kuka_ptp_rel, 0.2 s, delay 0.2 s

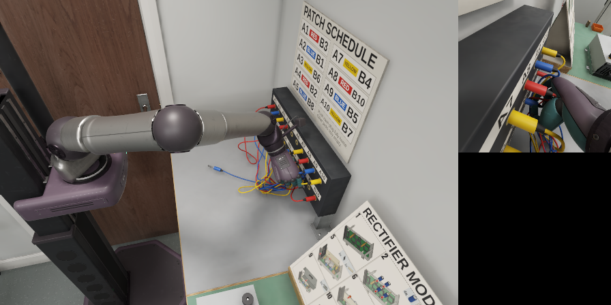R joints 33 70 56 81 77 -67 -26, 695 -82 118, 44 14 -89, 1 -99 -15, 1, tips 16 35 106, 18 58 109, 7 45 63, -10 44 55, -22 42 50. Torso joints 804. Base. Camera 346 -641 836, 15 71 -69, 98 -22 -1

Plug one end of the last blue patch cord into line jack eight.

PTP_REL {A1 0.58, A2 -0.40, A3 -0.21, A4 1.81, A5 -0.77, A6 0.26, A7 1.99}
GRIP(0.0)
SET_base({forward -0.4, left 0.0, turn_left 0.00})
